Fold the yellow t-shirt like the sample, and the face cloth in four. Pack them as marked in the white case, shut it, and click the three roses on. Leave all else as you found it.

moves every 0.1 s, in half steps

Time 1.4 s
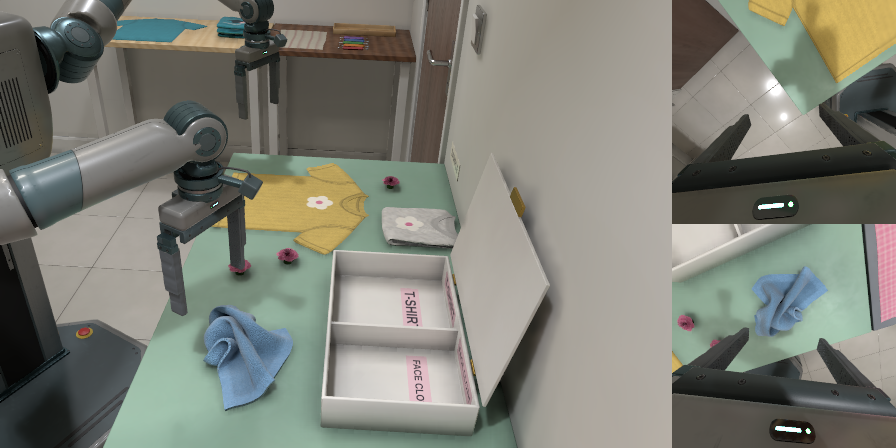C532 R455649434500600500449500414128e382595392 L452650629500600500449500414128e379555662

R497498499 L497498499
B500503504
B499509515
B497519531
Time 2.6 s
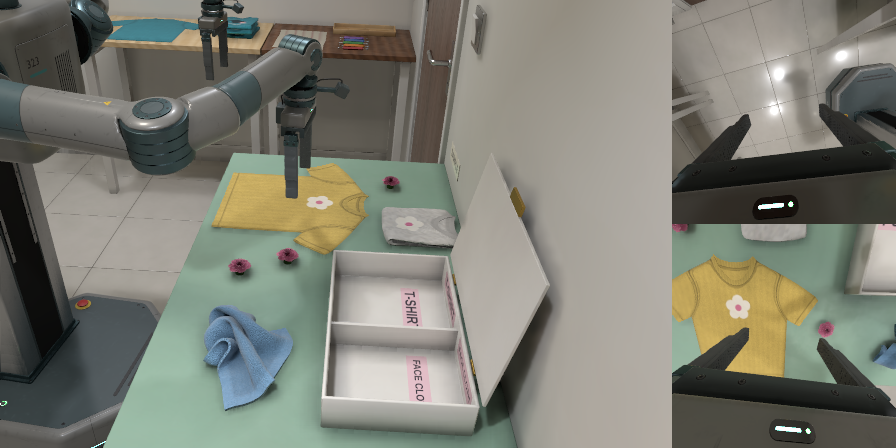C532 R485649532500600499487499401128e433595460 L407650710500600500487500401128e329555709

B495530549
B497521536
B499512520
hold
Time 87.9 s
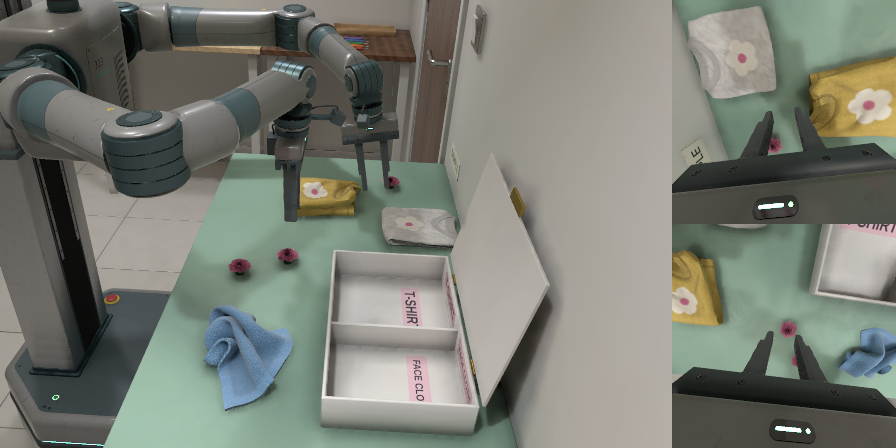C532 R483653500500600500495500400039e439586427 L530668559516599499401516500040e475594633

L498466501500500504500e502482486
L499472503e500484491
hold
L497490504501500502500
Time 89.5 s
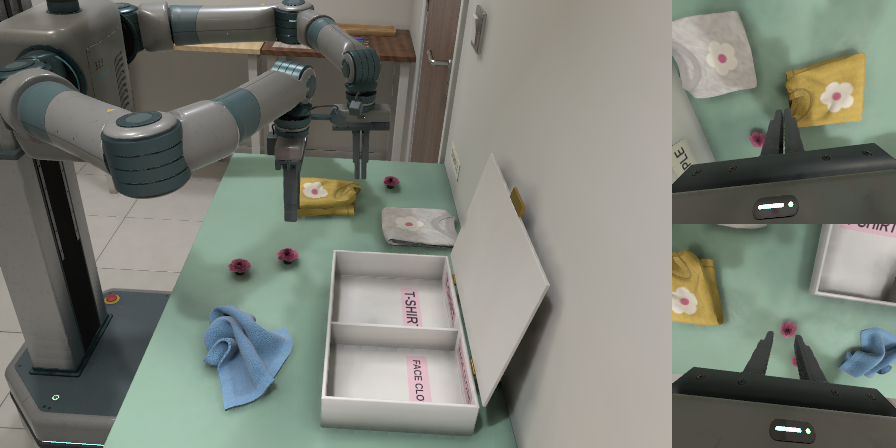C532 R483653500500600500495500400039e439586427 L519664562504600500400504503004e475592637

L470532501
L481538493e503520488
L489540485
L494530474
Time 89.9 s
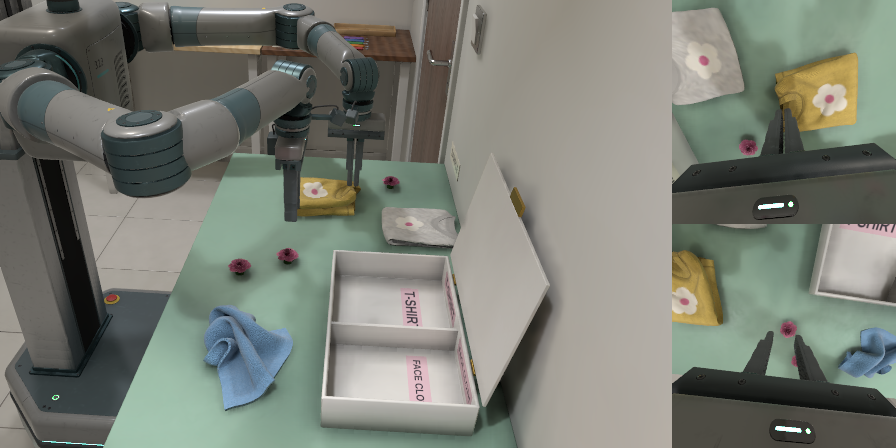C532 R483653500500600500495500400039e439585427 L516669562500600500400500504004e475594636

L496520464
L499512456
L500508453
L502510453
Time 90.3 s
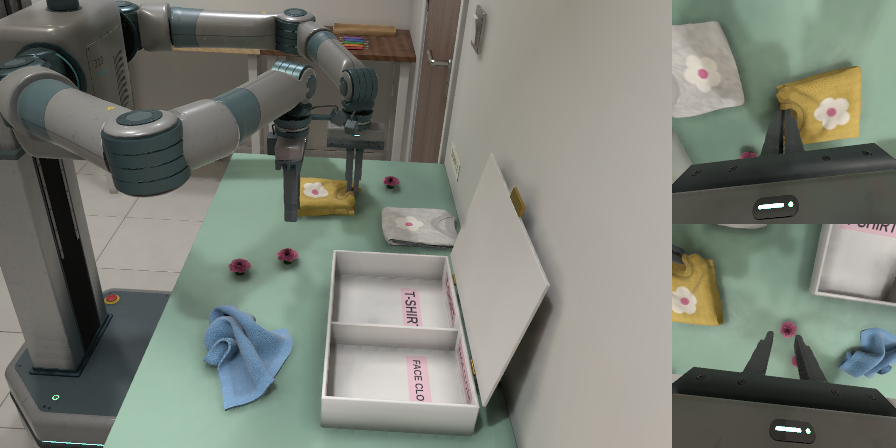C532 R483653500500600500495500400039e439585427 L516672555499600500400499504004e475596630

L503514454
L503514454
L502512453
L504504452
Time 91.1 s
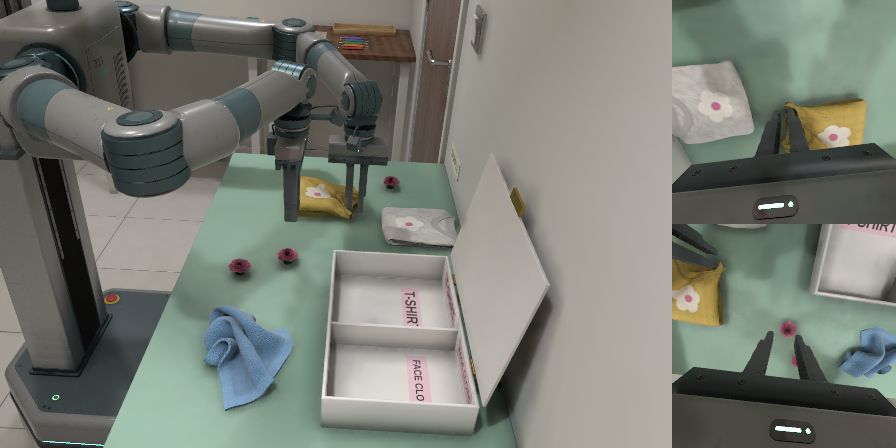C532 R483653500500600500495500400039e439585427 L517674540500600500400500504013e475599615

L490460474500500500503
L491454480
L488452484
L490454487
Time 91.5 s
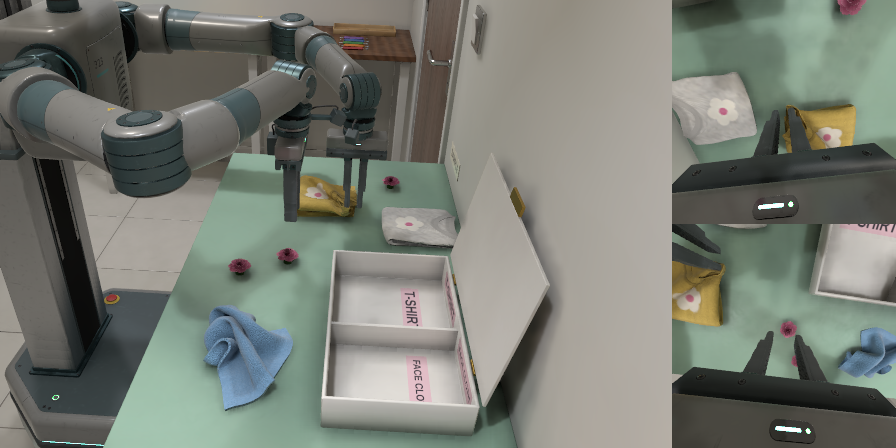C532 R483653500500600500495500400039e439586427 L515668536500600500400500504016e475594612

L489456490500500500503
L489462492
L491470495
L492480497
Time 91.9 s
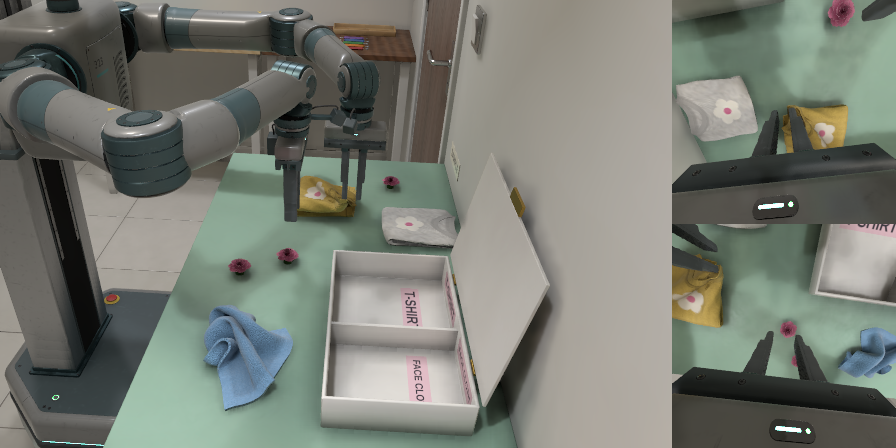C532 R483653500500600500495500400039e439586427 L514662535500600500400500504019e475591611

L496488500
hold
hold
hold
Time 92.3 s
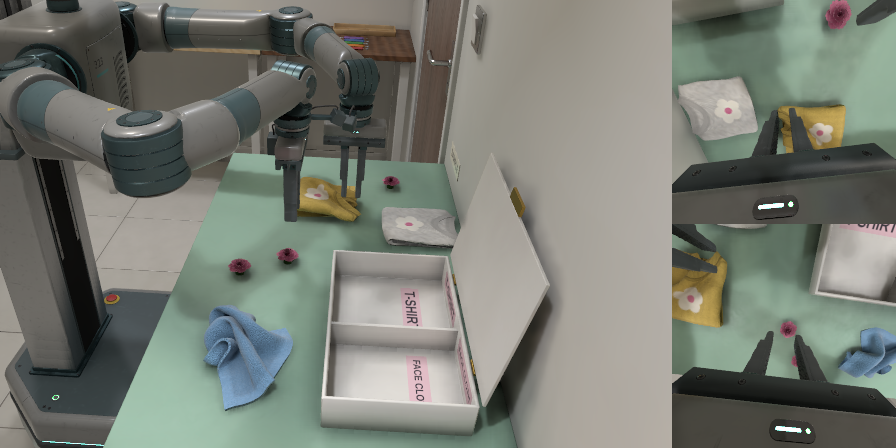C532 R483653500500600500495500400039e439586427 L514661535500600500400500504019e475590610

hold
hold
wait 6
L499498503499498498500
L499498507497494499500
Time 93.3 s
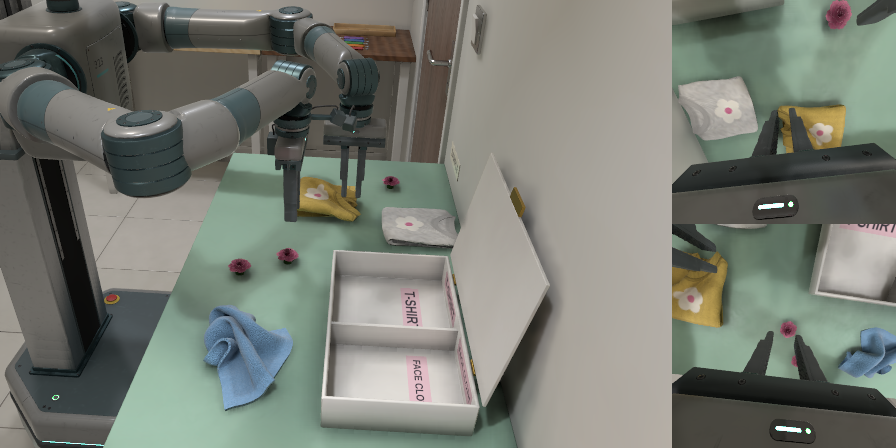C532 R483653500500600500495500400039e439586427 L514661535500600500400500504019e475590610

L497498512498486501503
L496498520498478501500
L497498526498470501500
L499498531498462501500
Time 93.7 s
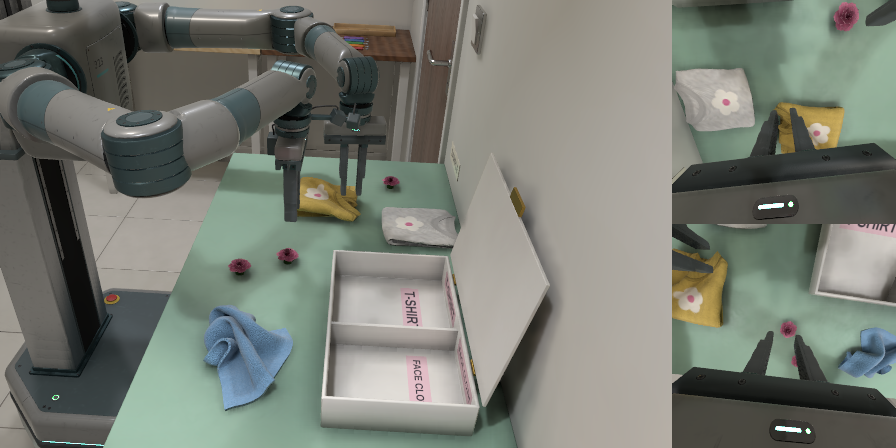C532 R483653500500600500495500400039e439586427 L514661537500600499400500492022e475591613

L498500534498458501503e502496528
L499500536499456503500e500496529
L497500537499454503500
L497500535499454503500
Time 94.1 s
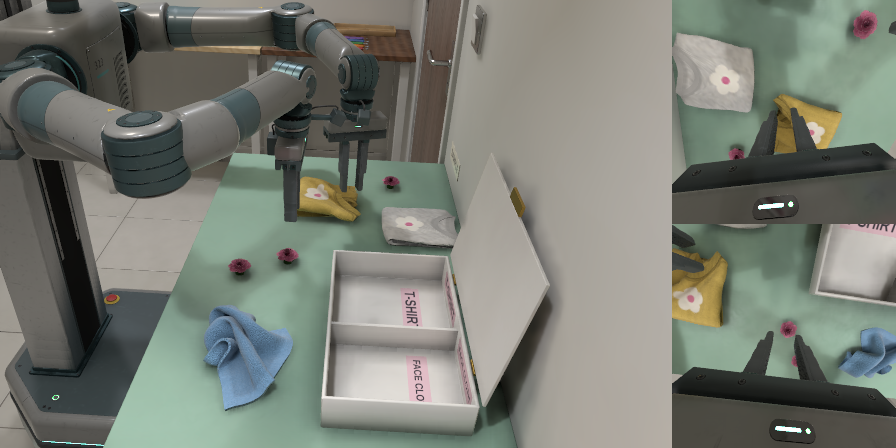C532 R483653500500600500495500400039e439586427 L514661542499600498405499469025e475590619

L498502534498454501503
L498502532498454501500
L497502530498454501500
L499502529497454504500
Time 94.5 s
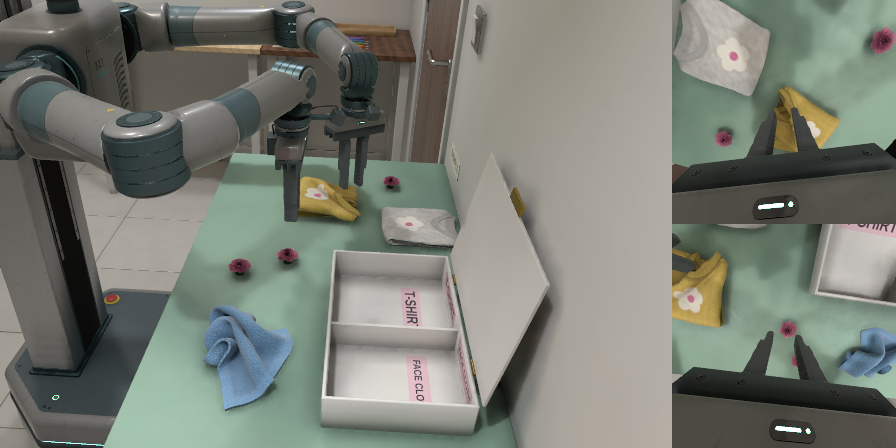C532 R483653500500600500495500400039e439586427 L514661547499600497416498446028e475590624

L498502528497454504503
L498504528497454504500
L498504528498454501500
L499504525498454501500e498498523
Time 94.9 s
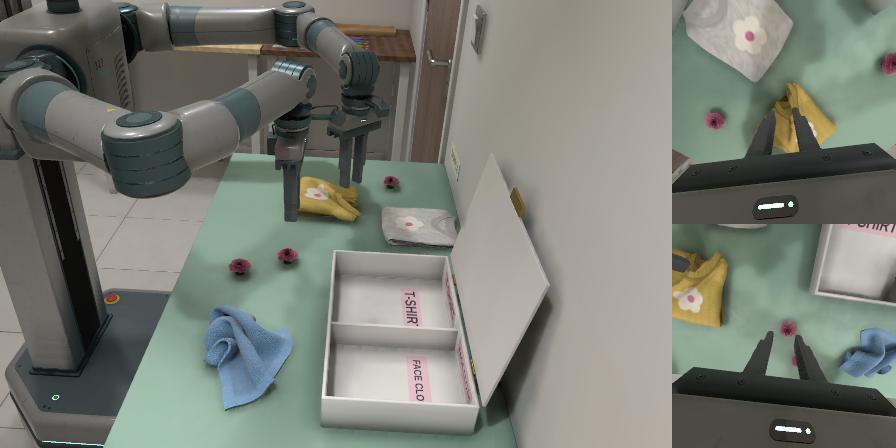C532 R483653500500600500495500400039e439586427 L514662551498600496432496427031e475591629

L499504525498452501503e499498521
L500504522498452501500
L497504521499454503500
L499506521499454503500
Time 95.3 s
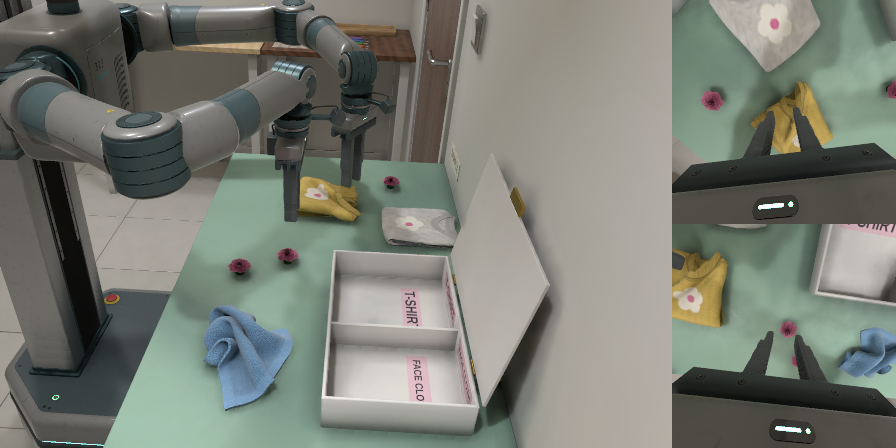C532 R483653500500600500495500400039e439586427 L514663554499600495453495412034e475591633

L498506519499454503503
L497506517498454501500
L497506517498454501500
L499506516496454502500
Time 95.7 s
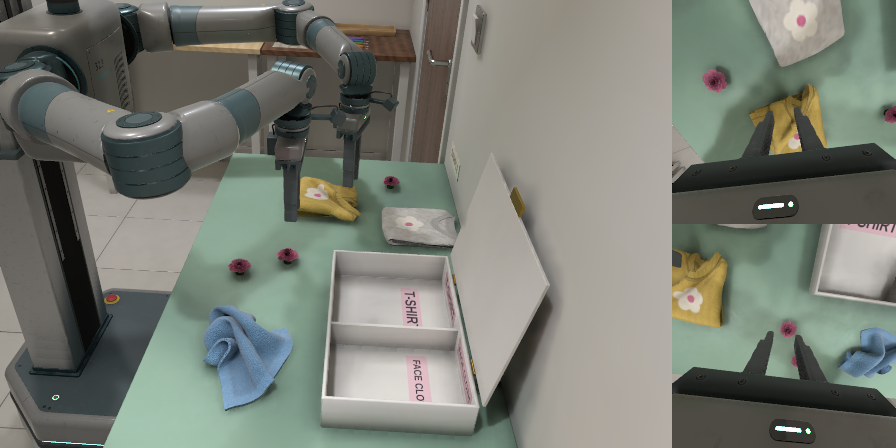C532 R483653500500600500495500400039e439586427 L514664557500600494476494403037e475591636

L498508514496456502500
L499520516498464501500
L498532519498476501503
L500540518500486500500
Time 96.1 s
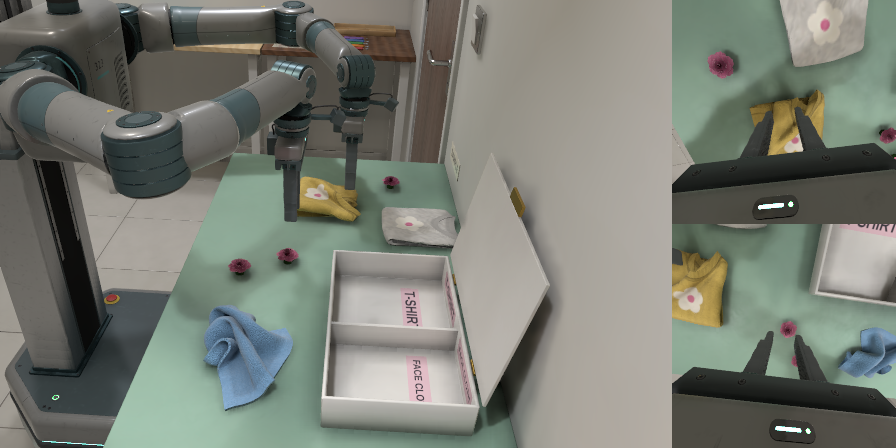C532 R483653500500600500495500400039e439586427 L514668559500600493494493400040e474593639

L498540514e501522506
L497528508e502516499
L497514504e501508497
Le500504496
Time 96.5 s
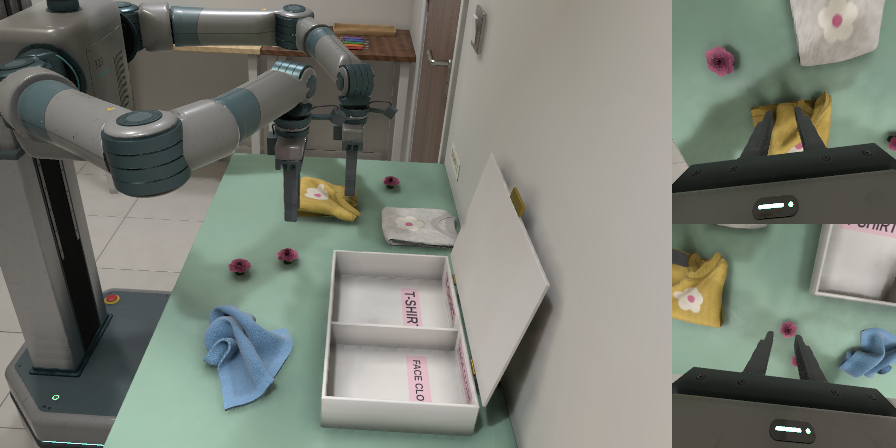C532 R483653500500600500495500400039e439586427 L514672560500600493496493400040e474596640

hold
hold
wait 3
L498506501
L498516501
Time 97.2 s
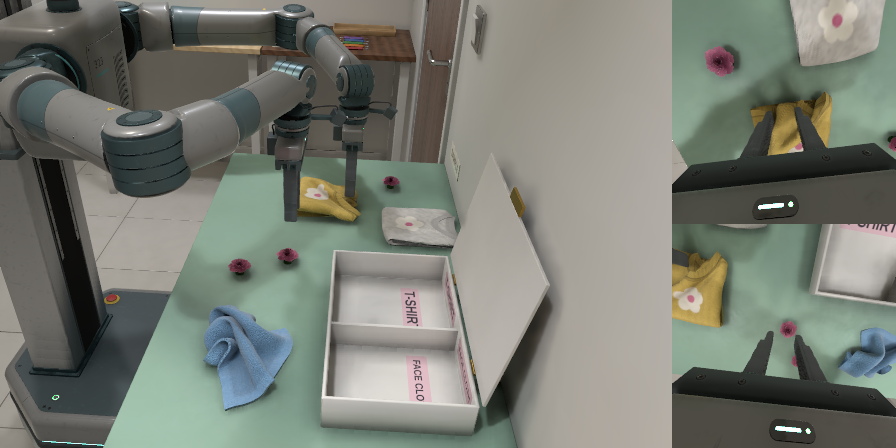C532 R483653500500600500495500400039e439586427 L514673560500600493496493400040e474596640

L499522503
L499520503501502502495
L499514503
hold
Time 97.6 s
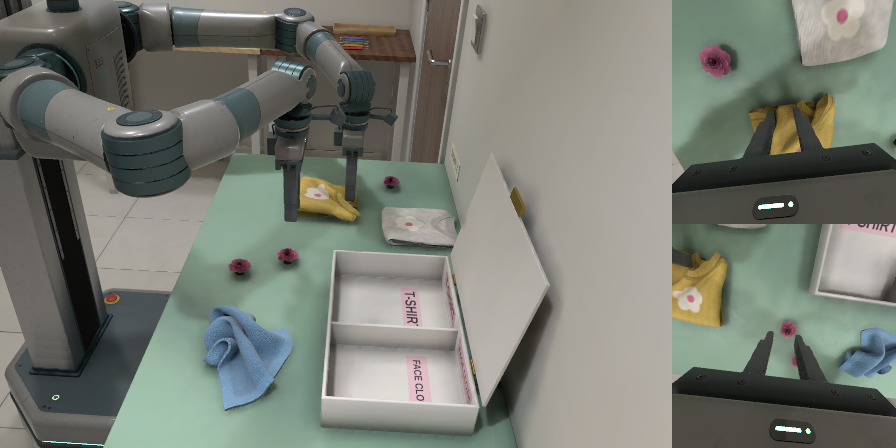C532 R483653500500600500495500400039e439586427 L514676560499600493496493400035e474598640

L498502501500500500500
hold
L498498501500500500493
hold
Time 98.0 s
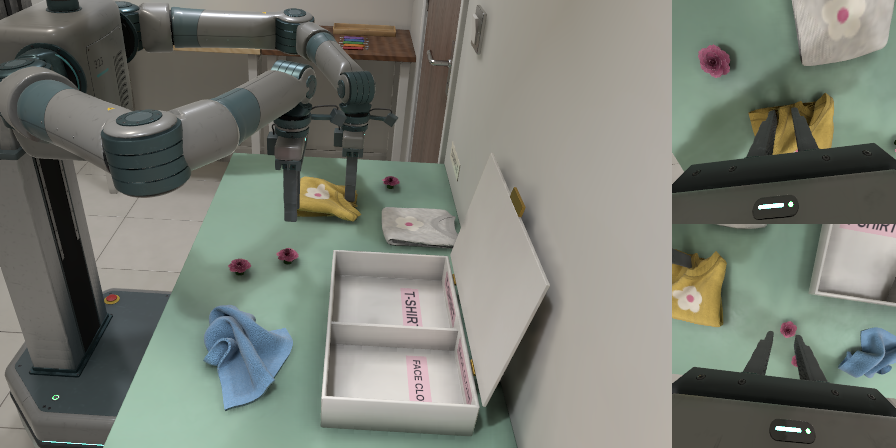C532 R483653500500600500495500400039e439586427 L514677560499600493495493400028e474598639

hold
L498498501
L498498501499500498490
L497498499499500498490
L497498499499500498494
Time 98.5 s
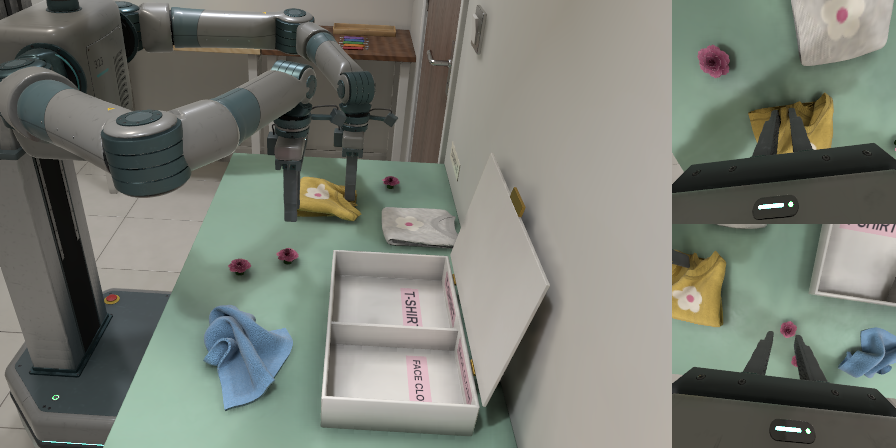C532 R483653500500600500495500400039e439586427 L514677560500600493495493400018e474598639

L496498497
L496498497500500500495
L498498496
L498498496500500500495
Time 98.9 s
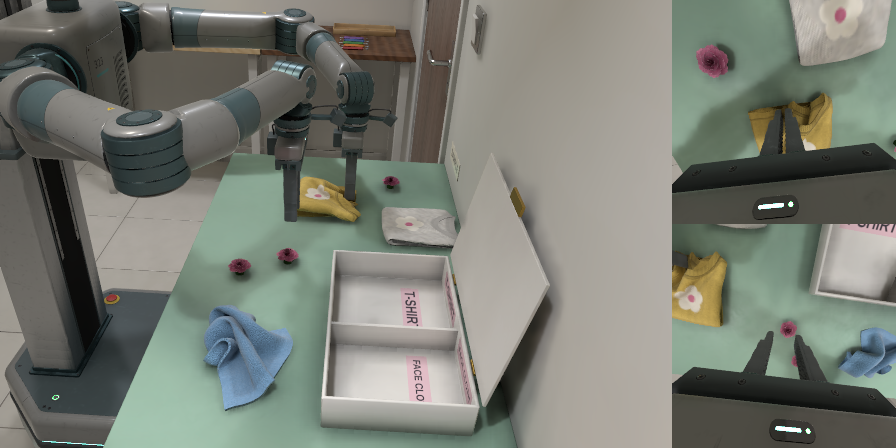C532 R483653500500600500495500400039e439586427 L514677559500600493495493400006e474598639

L497498495
L497498495
hold
hold
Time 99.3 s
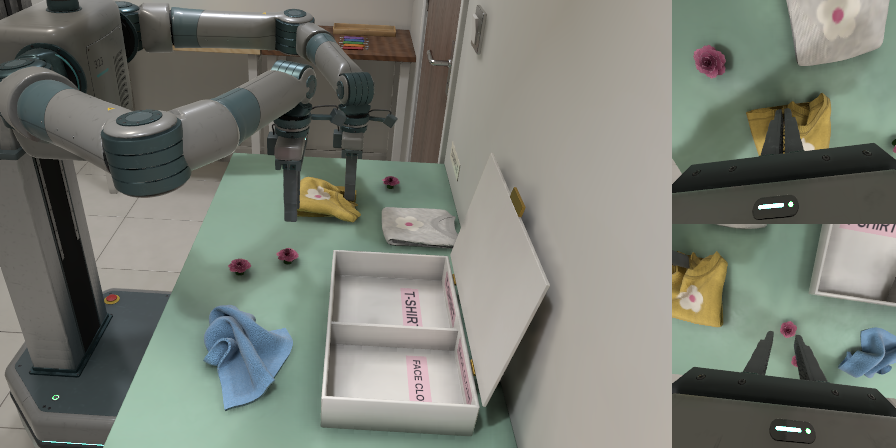C532 R483653500500600500495500400039e439586427 L514677558500600493495493400004e475598638

hold
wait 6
L498492501
L499488503
L500480504
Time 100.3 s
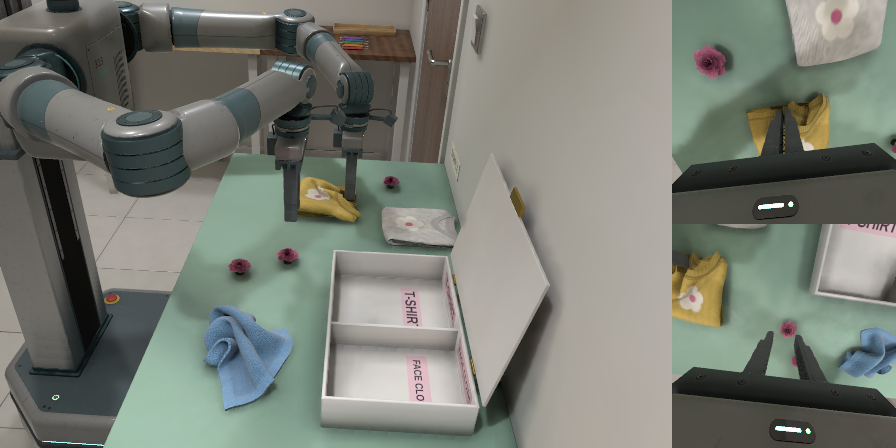C532 R483653500500600500495500400039e439586427 L514676558500600493495493400004e475598638

L499476507498498501500
L499474512496498502500
L499478516494498501500
L500484522489500501500
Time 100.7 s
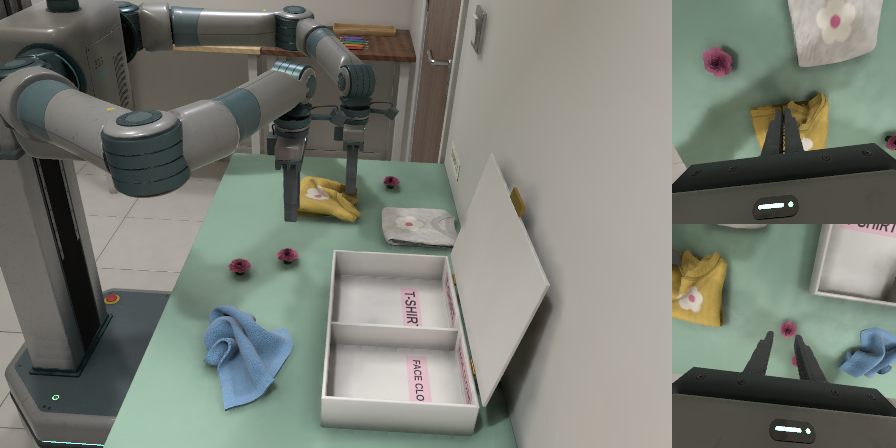C532 R483653500500600500495500400039e439586427 L514672560499600491496491400004e474596640

L498490528485500501500
L498496532482500500500
L498498532480500500500
L498498532480500500500
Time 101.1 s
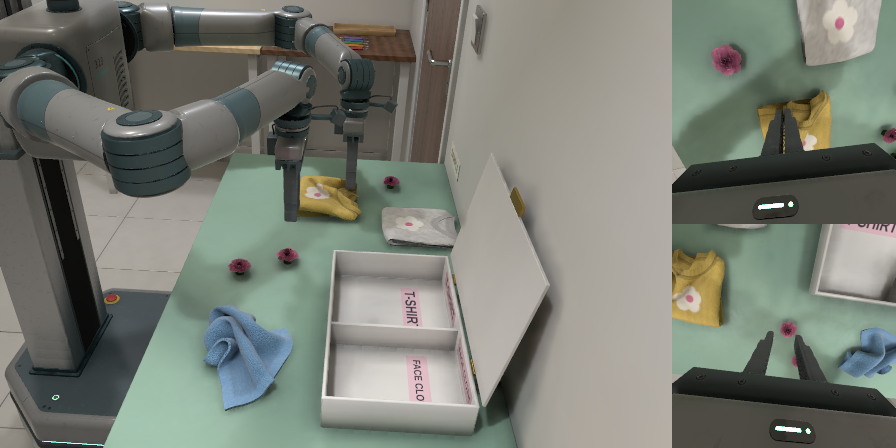C532 R483653500500600500495500400039e439586427 L514672564499598482496482402004e472598649

L497498530480500500500e483514557
L496500529480500500500e479518559
L496502529479500501500
L496506524479500501500
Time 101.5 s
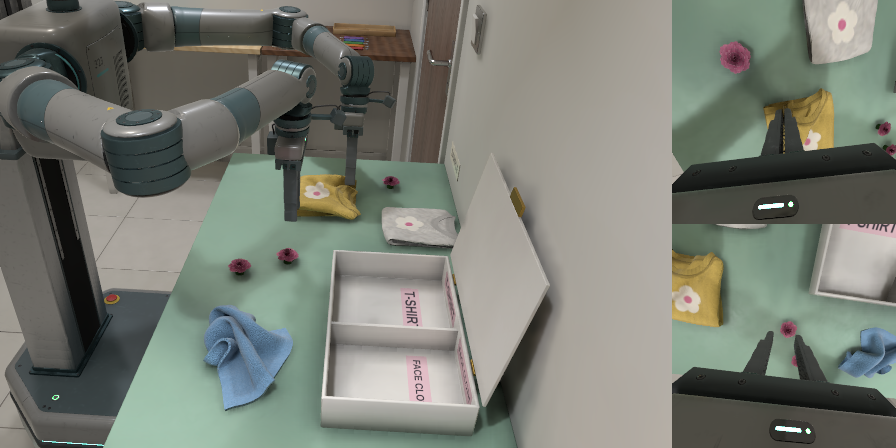C532 R483653500500600500495500400039e439585427 L514672569499596472496472404004e469601658

L496512520480500500500
L495514513483500501500
L496512511487500500500
L496508506
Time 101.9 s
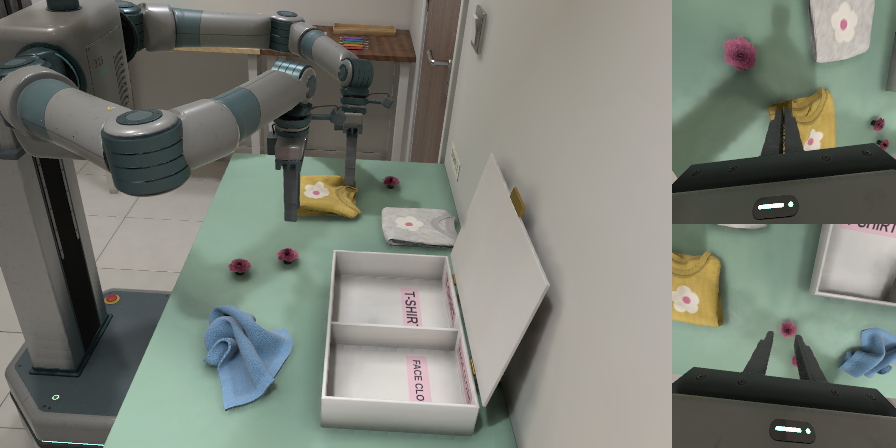C532 R483653500500600500495500400039e439585427 L514674571498593463497463407004e467605665

L497504504
L498500501
hold
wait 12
L498498505
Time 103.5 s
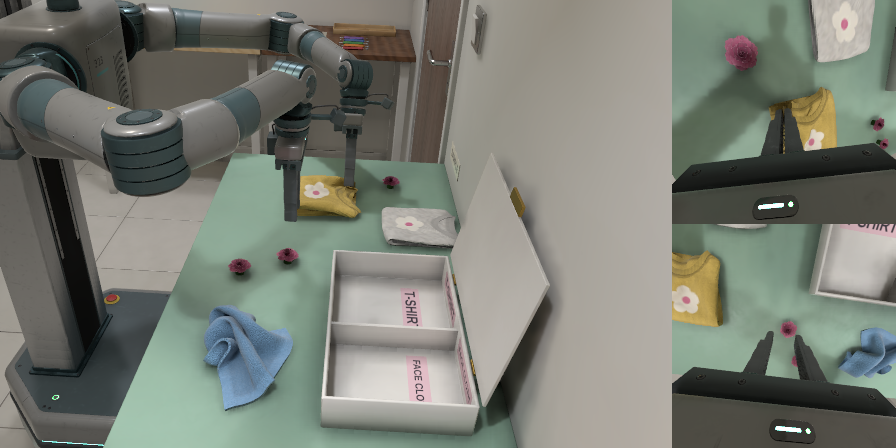C532 R483653500500600500495500400039e439585427 L514675571498593463497463407004e466606666

L498498510
L499498512
L499498512
L498498510
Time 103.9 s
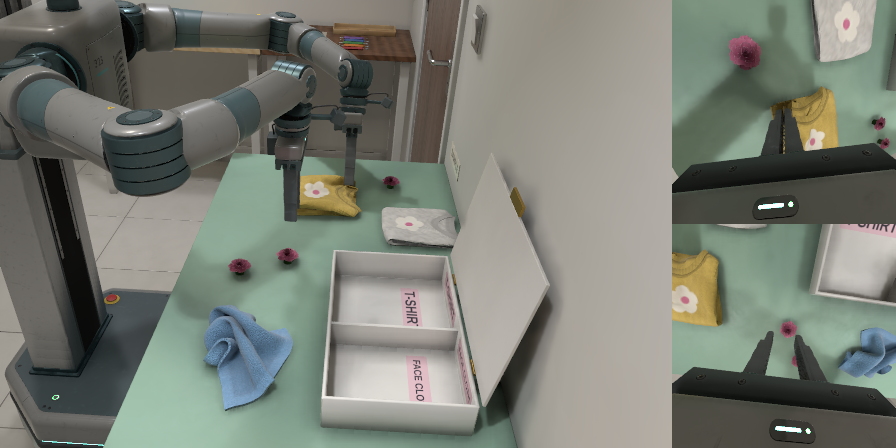C532 R483653500500600500495500400039e439585427 L514675573498593463496462407004e466606667

L498498510500500500510
L497498508502500499506
L498498505504500498505
hold
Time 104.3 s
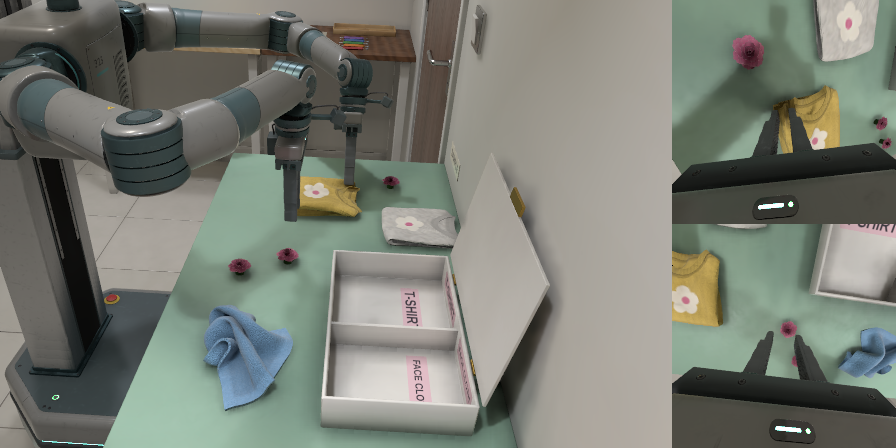C532 R483653500500600500495500400039e439585427 L514675574499593463496463407018e465606668

L499496503504500500507
L498494505507500501500
L499490507511500499505
L498484510513500500500
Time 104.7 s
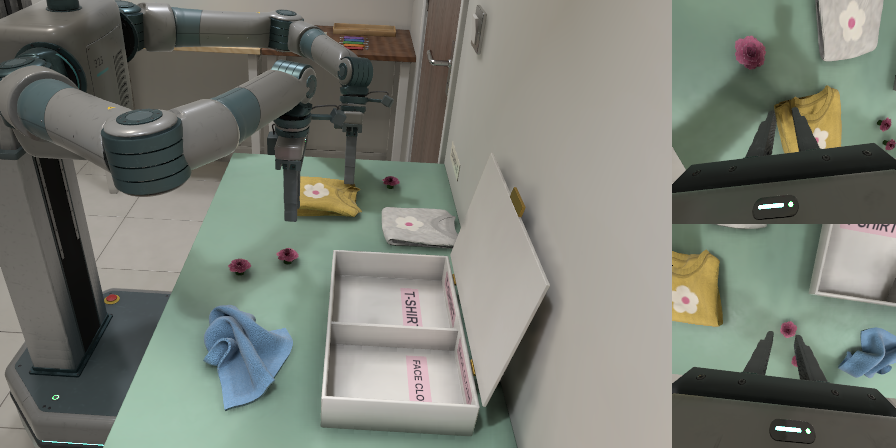C532 R483653500500600500495500400039e439585427 L514674574499594467496467406030e466605667

L497474508517500499503
L496466506520500500500
L497456504521500499504
L495446503523500498500
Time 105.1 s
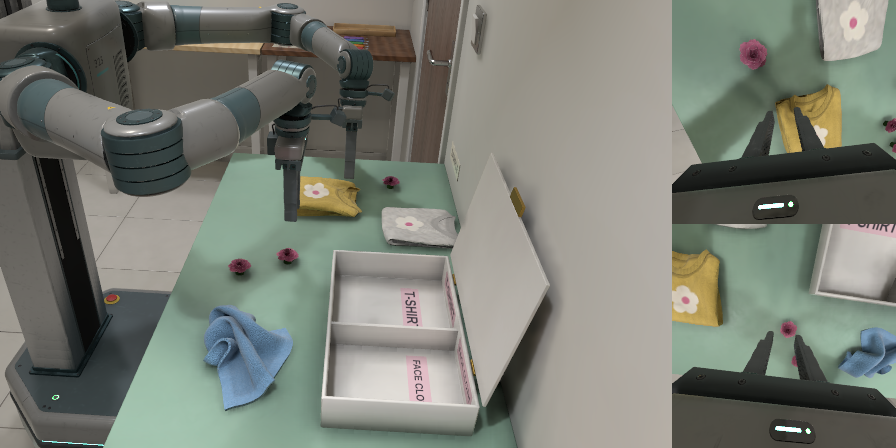C532 R483653500500600500495500400039e439585427 L514669575499597477496477403037e468600663

L493438499524500500500e518442454
L492432497522500500500e514438456
L491432495520500500500
L492448497515500499500
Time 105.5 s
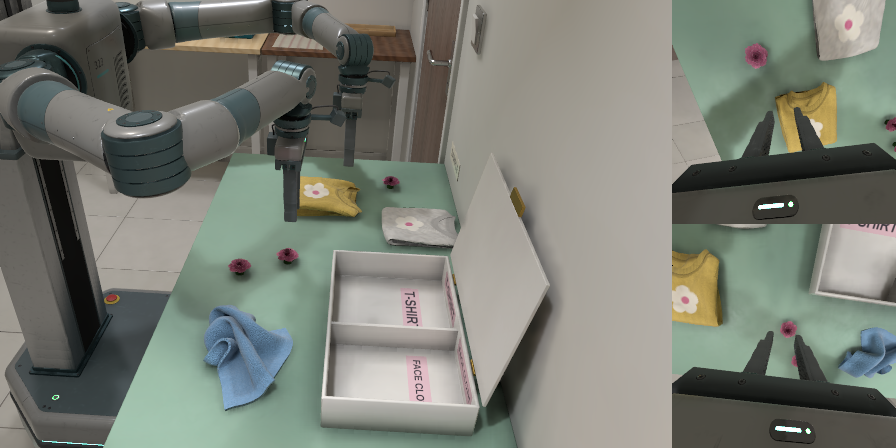C532 R483653500500600500495500400039e439586427 L513659575500599488496488401037e470590657

L495468498509500500503
hold
hold
hold
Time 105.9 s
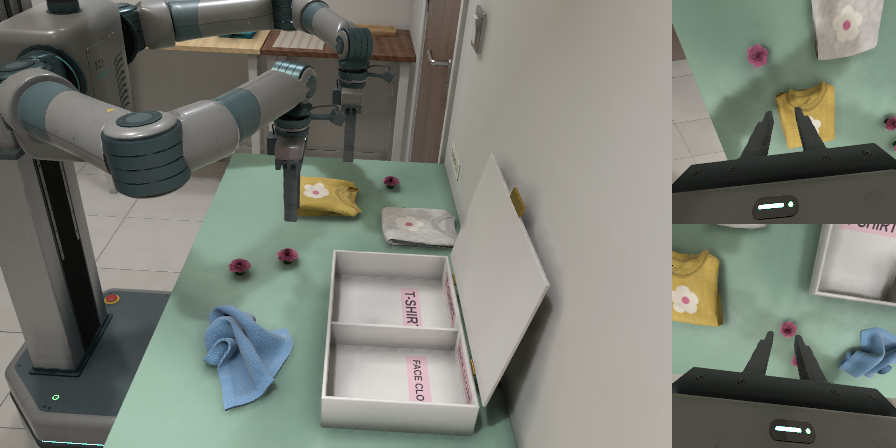C532 R483653500500600500495500400039e439586427 L513657574499600491496491400040e470587654

hold
hold
B500498500
B499493500
B497485500
